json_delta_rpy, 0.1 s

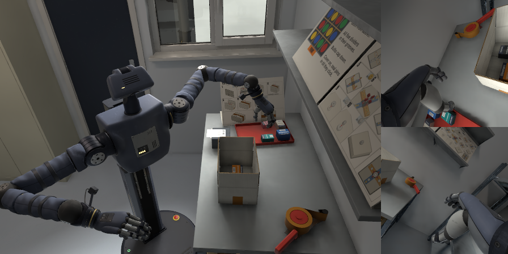R 479 -262 286, 35 35 -87, 62 61 50, 88, tips 15 -5 124, 21 99 125, 4 99 125, -13 99 122, -28 99 105. L 315 579 252, -10 3 -100, -98 -16 9, 60, tips 15 -9 124, 24 -84 125, 7 -85 125, -10 -41 66, -21 -39 59. Base. Camera 1069 -416 1095, -67 47 -57, 62 78 -8

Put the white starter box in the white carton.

{"left": {"position": {"x": -8.9, "y": 25.2, "z": -9.3}, "rotation": {"roll": 0.8, "pitch": 0.2, "yaw": 3.8}}}
